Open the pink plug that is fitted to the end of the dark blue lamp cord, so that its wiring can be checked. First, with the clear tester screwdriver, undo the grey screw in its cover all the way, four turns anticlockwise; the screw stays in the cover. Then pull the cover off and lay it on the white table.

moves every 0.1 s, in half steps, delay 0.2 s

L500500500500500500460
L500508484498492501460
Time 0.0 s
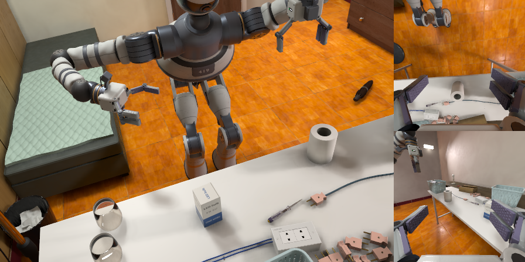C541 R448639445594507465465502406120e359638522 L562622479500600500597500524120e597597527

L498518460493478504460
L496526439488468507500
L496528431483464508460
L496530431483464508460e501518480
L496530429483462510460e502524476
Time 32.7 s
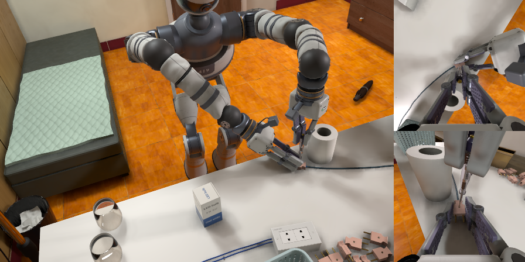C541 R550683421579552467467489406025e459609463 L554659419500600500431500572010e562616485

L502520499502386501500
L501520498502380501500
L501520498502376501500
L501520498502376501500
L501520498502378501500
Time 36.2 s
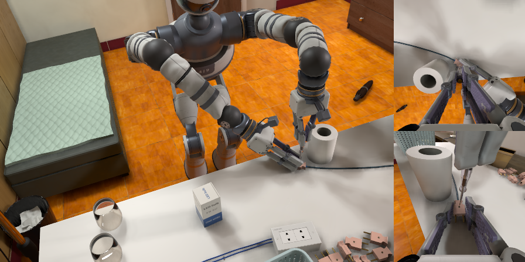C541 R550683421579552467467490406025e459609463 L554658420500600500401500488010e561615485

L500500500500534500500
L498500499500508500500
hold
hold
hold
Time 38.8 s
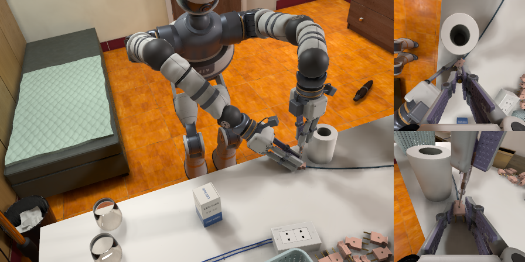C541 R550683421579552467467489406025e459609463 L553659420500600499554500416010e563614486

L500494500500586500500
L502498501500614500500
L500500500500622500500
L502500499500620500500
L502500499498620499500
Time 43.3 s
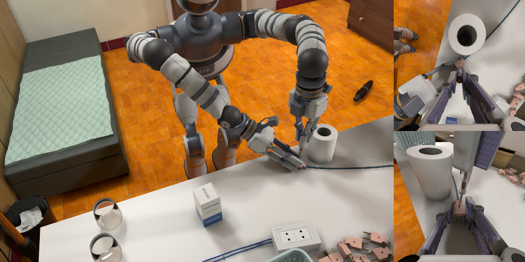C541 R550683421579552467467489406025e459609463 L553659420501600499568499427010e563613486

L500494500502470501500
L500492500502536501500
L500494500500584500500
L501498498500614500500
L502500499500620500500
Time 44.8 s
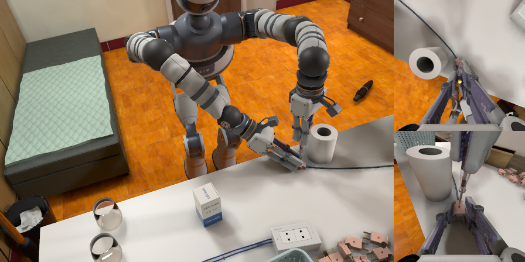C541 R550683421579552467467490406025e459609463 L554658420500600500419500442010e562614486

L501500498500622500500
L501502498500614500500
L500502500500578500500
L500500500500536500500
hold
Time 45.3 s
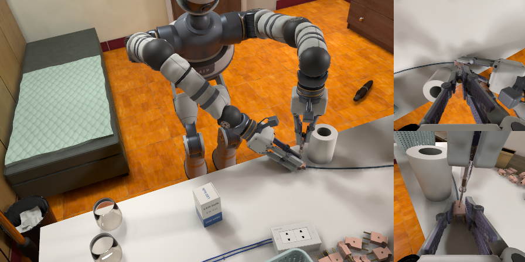C541 R550683421579552467467489406025e459609463 L554658420500600500406500533010e561615485

hold
L500500500500500500500
L500502500
L502506501
L502510501
L500514500
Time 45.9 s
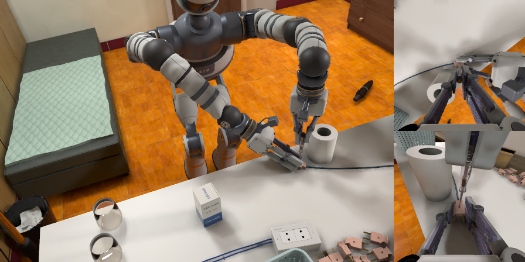C541 R550683421579552467467489406025e459609463 L554658420500600500409500541010e562615485

L500514500500478500500
L500512500500436500500
L502512499501400502500
L502512499501384502500
L500512500500382500500
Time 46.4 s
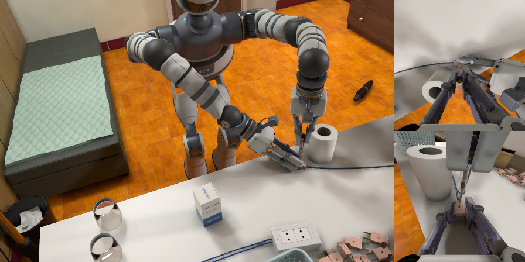C541 R550683421579552467467489406025e459609463 L554659420500600500401500517010e563615486

L498512499501382498500
L501512498502382501500
L501512498502380501500
L500512500500380500500
L500512500501380498500
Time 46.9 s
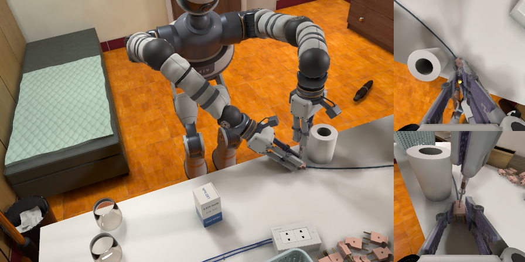C541 R550683421579552467467489406025e459609463 L554659420499600500430500429010e563614486

L502512501500380500500
L502512501502380501500
L502512501502380501500
L500512500502380501500
L500506500502402499500
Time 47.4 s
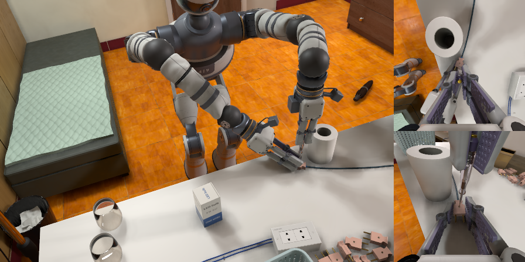C541 R550683421579552467467489406025e459609463 L554659420499600499519499402010e564614486

L500498500502446499500
L500492500502504499500
L502492499502562501500
L500496500500602500500
L502500501500620500500
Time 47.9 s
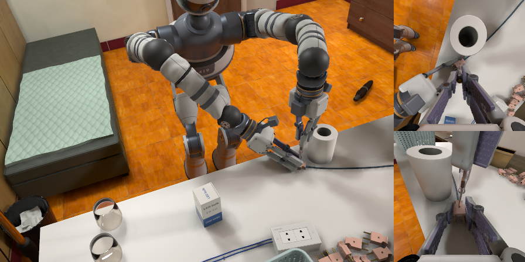C541 R550683421579552467467489406025e459609463 L553658420500600500559500420010e562613486

L502500499500620500500
L502500499500620500500
L501502498500620500500
L500500500498620499500
L501500498500620500500
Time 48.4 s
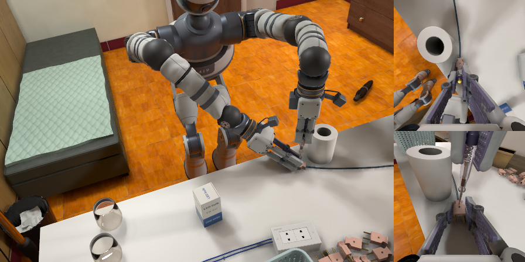C541 R550683421579552467467490406025e459609463 L554658420500600500468500405010e562613486

L501500498500622500500
L501500498500622500500
L500500500498622499500
L501500498500620500500
L501502498500620500500
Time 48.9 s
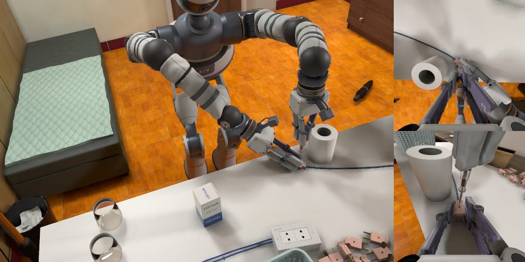C541 R550683421579552467467490406025e459609463 L554658420500600500403500476010e562614486

L498502499500622500500
L500500500500620500500
L500500500500598500500
L500500500500556500500
hold
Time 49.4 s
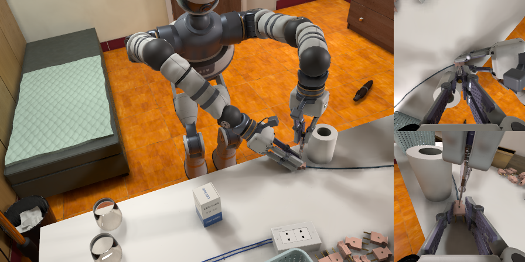C541 R550683421579552467467489406025e459609463 L554658420500600500426500567010e562615486

hold
L500500500500500500500
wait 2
L501504498
L499508498
L499514498
L500514500500494500500
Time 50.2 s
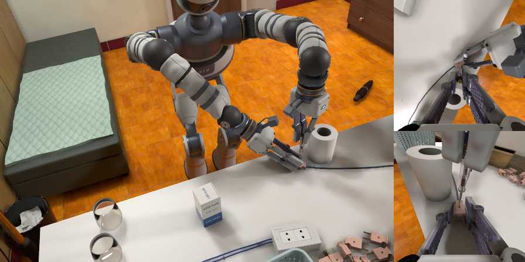C541 R550683421579552467467489406025e459609463 L554658420500600500437500578010e562615486

L500512500500456500500
L502512499502412501500
L502512499502384501500
L502512499502378501500
L502512501500376500500
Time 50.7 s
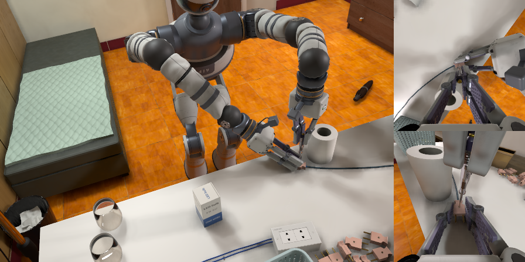C541 R550683421579552467467489406025e459609463 L554659420500600500419500559010e562615485

L501512502500376500500
L502512501502374501500
L500512500502374501500
L500512500502374501500
L498512499502376499500
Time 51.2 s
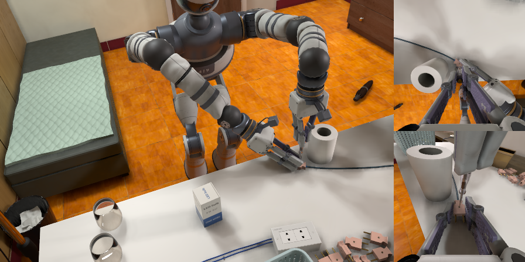C541 R550683421579552467467489406025e459609463 L554659420500600499407499463010e563614486

L500512500502376501500
L500512500502374501500
L500512500502374501500
L502512501501374502500
L498512499502376501500
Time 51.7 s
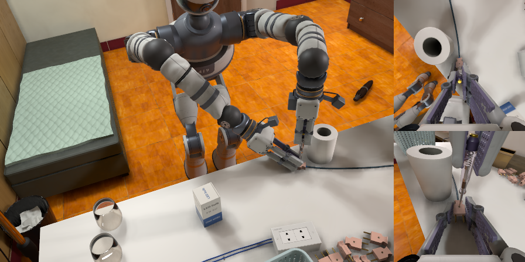C541 R550683421579552467467489406025e459609463 L554659420500600499482499402010e563614486

L498512499502374501500
L498512499502374501500
L499510498502384501500
L501502498501422502500
L498494499500470500500
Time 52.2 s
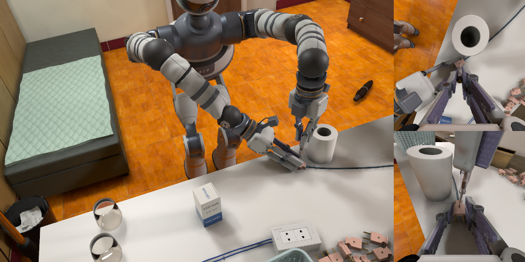C541 R550683421579552467467489406025e459609463 L553659420500600500575499434010e562613486

L500492500500534500500
L502492501500584500500
L501498502500612500500
L502500501500620500500
L500500500500620500500
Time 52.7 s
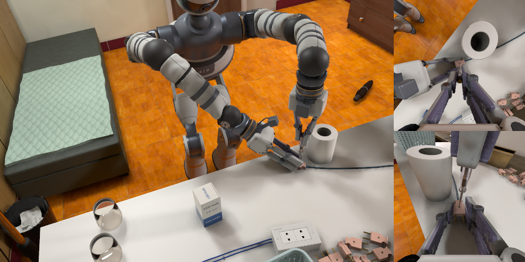C541 R550683421579552467467489406025e459609463 L553658420500600500581500441010e561612486

L501500498500620500500
L502502499500622500500
L502502499500622500500
L501502498500622500500
L501500498500622500500
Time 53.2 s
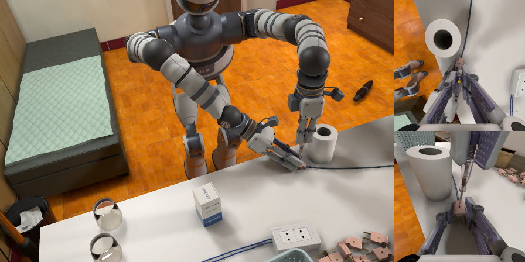C541 R550683421579552467467489406025e459609463 L554658420500600500495500400010e562613486

L501500498500622500500
L500500500498620499500
L500500500498622499500
L501500498500622500500
L501500498500622500500
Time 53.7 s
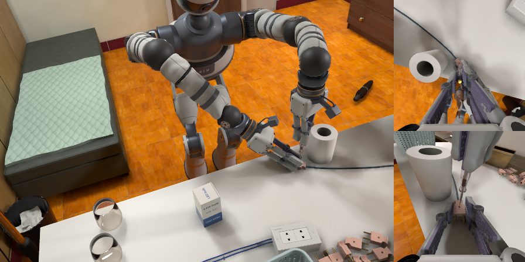C541 R550683421579552467467490406025e459609463 L554658420500600500413500450010e561614486

L501500498500614500500
L502500501500576500500
L500502500500534500500
hold
hold
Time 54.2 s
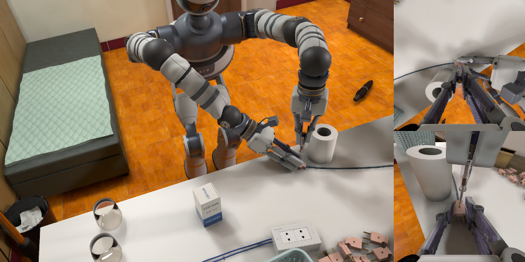C541 R550683421579552467467489406025e459609463 L554658420500600500407500538010e561614485

hold
L498502499500490500500
L500506500500482500500
L500512500
L500516500500486500500
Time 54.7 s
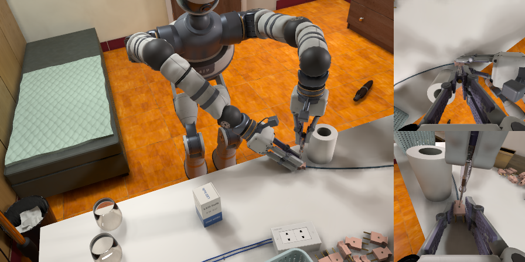C541 R550683421579552467467489406025e459609463 L554658420500600500408500539010e562614485

L500512500500458500500
L501512498502418501500
L502512499501394502500
L501512498502386501500
L500512500500384500500
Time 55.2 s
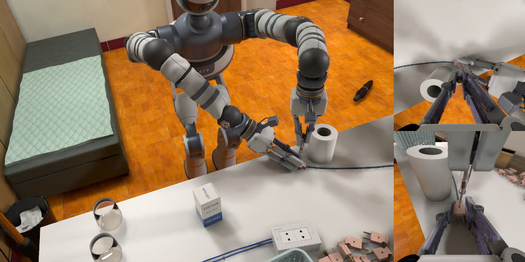C541 R550683421579552467467489406025e459609463 L554659420500600500400500510010e562615486

L499512502500384500500
L500512500500384500500
L501512498502386501500
L499512498502384501500
L501512498502386501500
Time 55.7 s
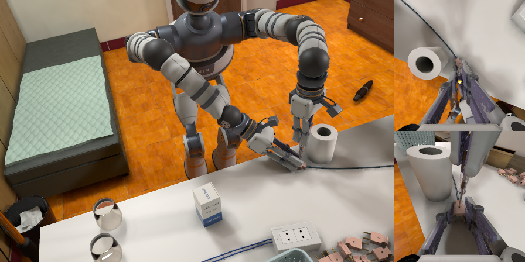C541 R550683421579552467467489406025e459609463 L554659420500600499433499426010e563614486

L500512500500384500500
L500512500500384500500
L500512500500386500500
L501510498502392501500
L501502498502426501500
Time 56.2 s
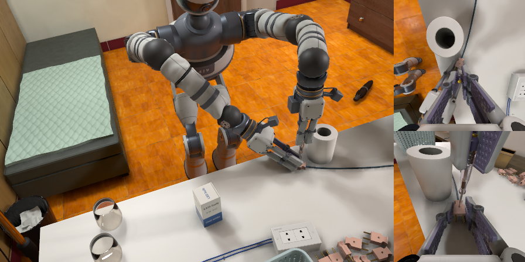C541 R550683421579552467467489406025e459609463 L553659420500600499521499402010e563613486

L501494498502472501500
L500492500500536500500
L500492500500584500500
L502498499500612500500
L502500499500620500500
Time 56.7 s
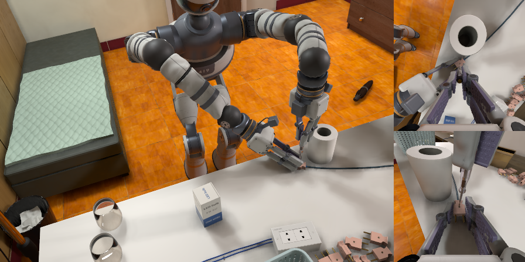C541 R550683421579552467467489406025e459609463 L553658420500600500559500419010e562613486

L502502499500620500500
L502500501498620499500
L500500500498620499500
L501500498500622500500
L501500498500622500500
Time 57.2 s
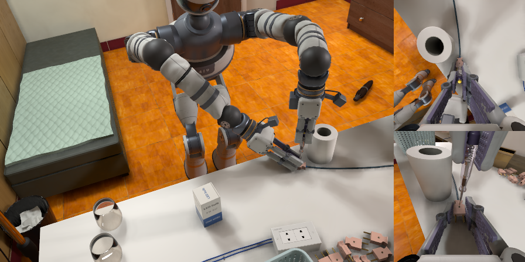C541 R550683421579552467467490406025e459609463 L554658420500600500468500405010e561613486

L501502498500622500500
L502500501498620499500
L501500498500620500500
L499500498500620500500
L499502498500620500500
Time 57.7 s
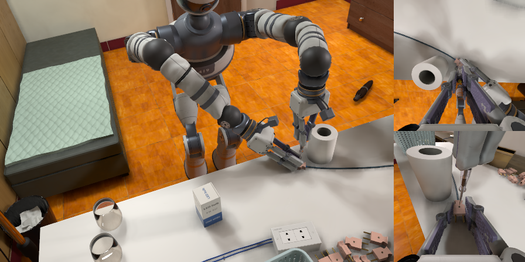C541 R550683421579552467467489406025e459609463 L554658420500600500403500475010e562614486

L498502501499620498500
L500500500500614500500
L500500500500578500500
hold
L500502500500508500500
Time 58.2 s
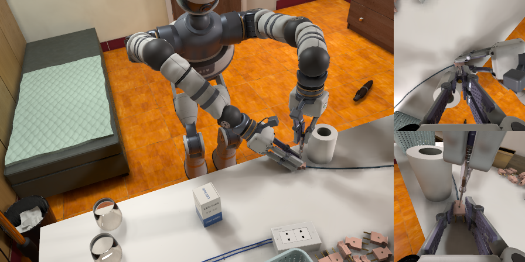C541 R550683421579552467467489406025e459609463 L554658420500600500426500567010e562614485

L500500500
hold
hold
L502504499
L502506499
L502512501
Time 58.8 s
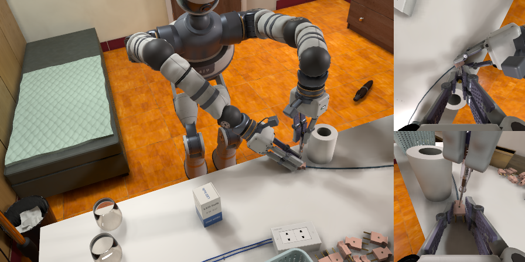C541 R550683421579552467467489406025e459609463 L554658420500600500437500578010e561615485

L500514500500494500500
L500512500500456500500
L500512500500412500500
L501512498502384501500
L501512498502376501500
